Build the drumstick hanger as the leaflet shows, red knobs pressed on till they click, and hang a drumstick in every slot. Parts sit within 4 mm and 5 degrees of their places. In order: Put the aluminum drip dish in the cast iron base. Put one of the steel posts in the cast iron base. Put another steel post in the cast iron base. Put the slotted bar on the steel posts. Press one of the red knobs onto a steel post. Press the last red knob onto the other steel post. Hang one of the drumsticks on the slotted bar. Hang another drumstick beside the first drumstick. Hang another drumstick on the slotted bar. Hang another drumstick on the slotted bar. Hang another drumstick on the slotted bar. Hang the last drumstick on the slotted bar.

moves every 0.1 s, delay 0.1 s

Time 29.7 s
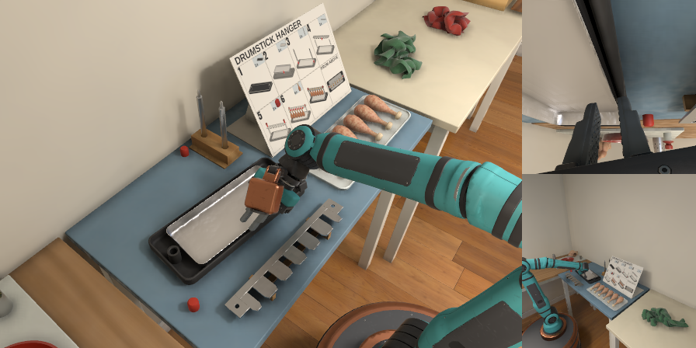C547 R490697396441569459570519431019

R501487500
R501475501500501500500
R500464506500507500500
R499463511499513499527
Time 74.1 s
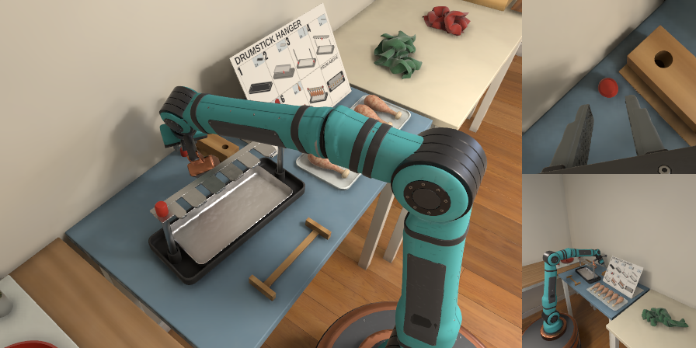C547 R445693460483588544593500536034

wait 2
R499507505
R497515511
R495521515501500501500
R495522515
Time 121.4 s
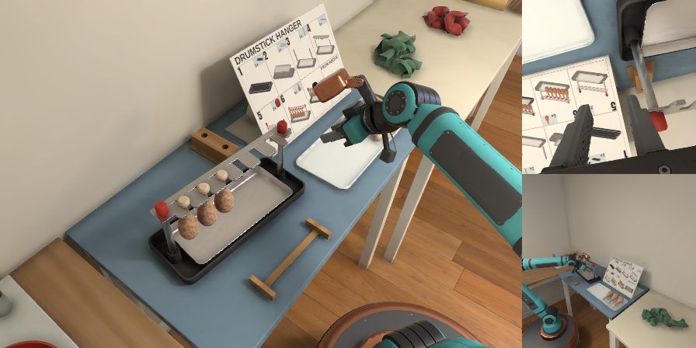C547 R542662439445570546435500424034

R553521538500498499500
R555523540
R556524540499498498500
R557525540498498498500
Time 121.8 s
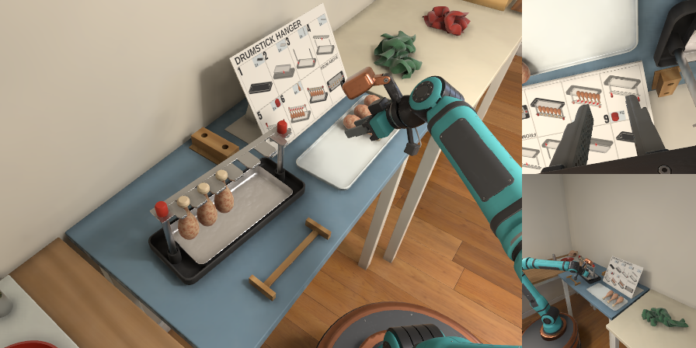C547 R560669451445570545437500422034

R557526541498498497500
R556528542498499497500
R553531542498499498500
R549535542498499498500
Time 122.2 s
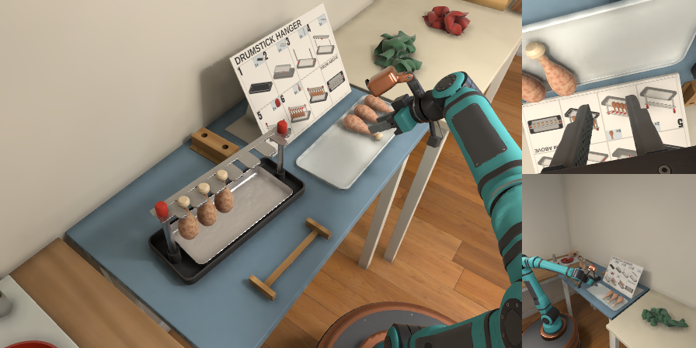C547 R578678465446572542439500421034

R541538540
R528537533
R514531523
R505519512
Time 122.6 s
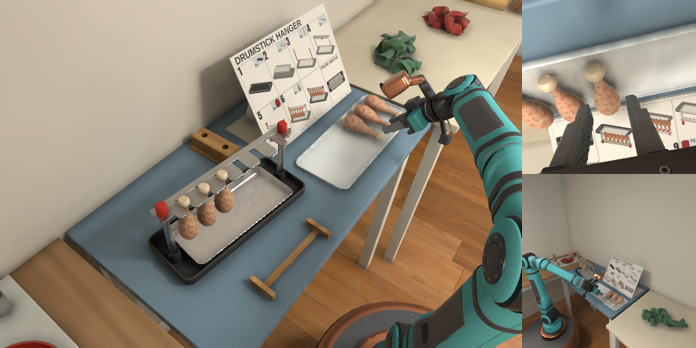C547 R588691478446573541439500420034

hold
hold
hold
R496507501
R492515504
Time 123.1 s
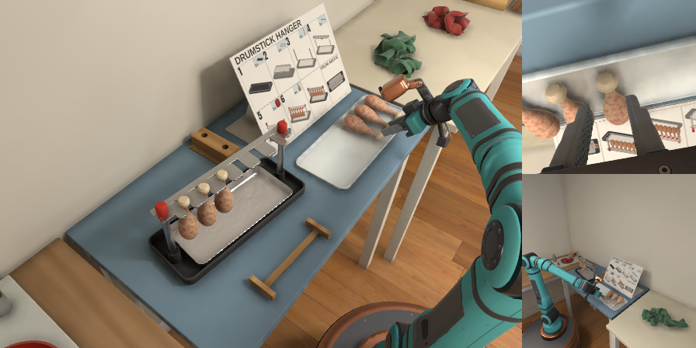C547 R589692478446574541439500421034

R489521506500499500500
R489522507500499500497
R491520506
R493516505500500500497
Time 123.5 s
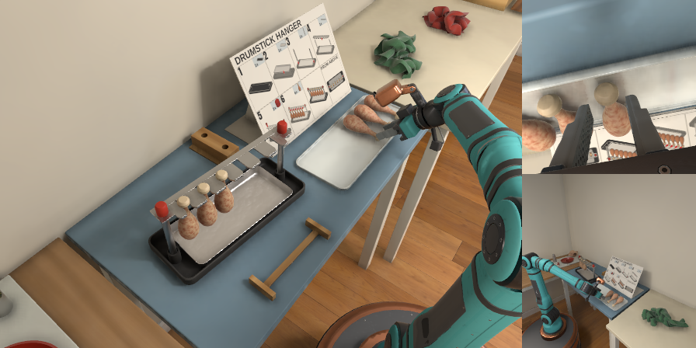C547 R585699481446574541440500420031

R496509502
R497504500501500500497
hold
R500499499500500500497
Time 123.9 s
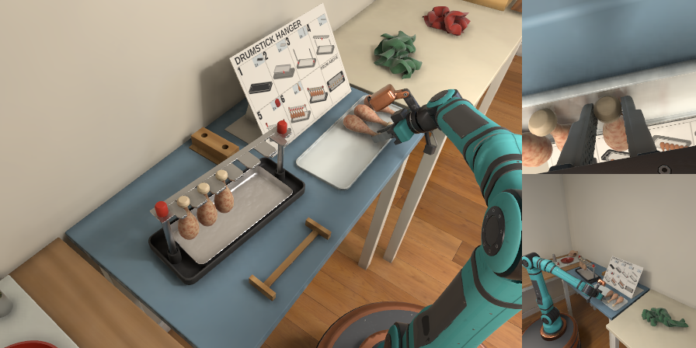C547 R584703482446573541440500420026

R500499499
R500499499500500500497
hold
hold
hold
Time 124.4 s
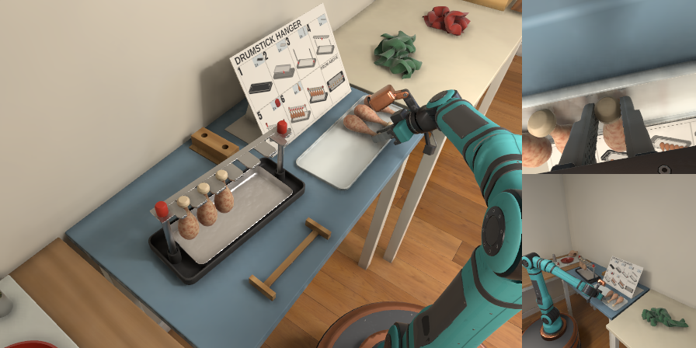C547 R584703482446574541440500420023

R500488499500500501496
R500476499501500501508
R500463499502500502500
R500456499503500502500
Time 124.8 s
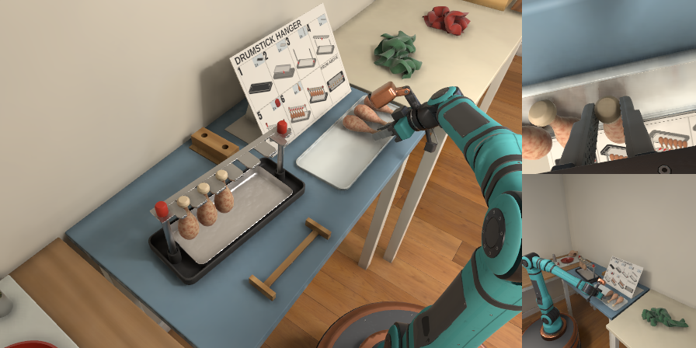C547 R584697482445573541440500420023

R500453499503500503500
R500452498502500503500
R497453495502500503500
R492453488502500503500
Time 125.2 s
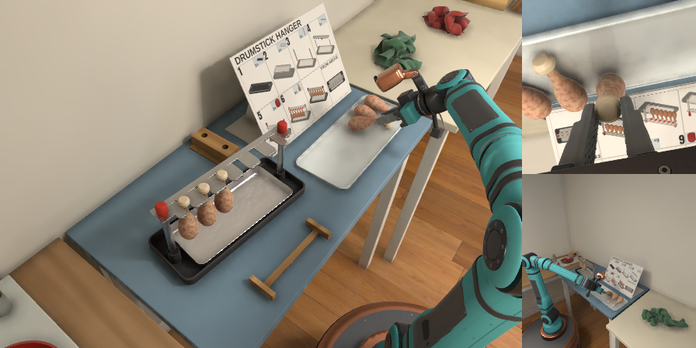C547 R583680481443570543440500420023

R483456475504501505500
R473460463506502507500
R465467453508502510500
R460473448510502512500
